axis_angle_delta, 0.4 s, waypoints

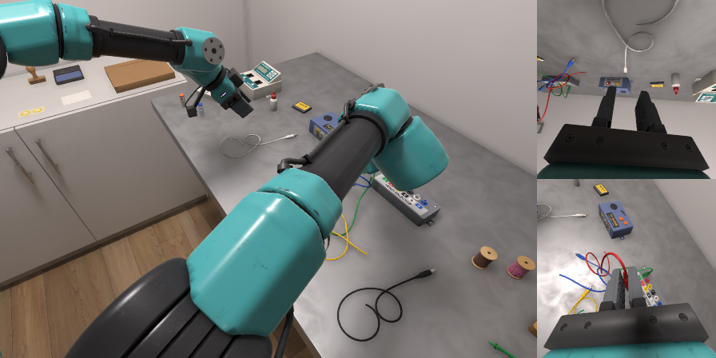R 931 -13 173, 57 58 -58, 82 -43 38, 10. L 850 332 132, 55 -26 -79, 44 90 1, 32. Camera 466 -251 567, 44 55 -72, 78 -63 0

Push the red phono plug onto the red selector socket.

right position: 5.1 -3.2 -1.4; rotation: 0.71 -0.39 -0.59 17.4; gripper: 0.0
left position: 0.0 -0.1 0.0
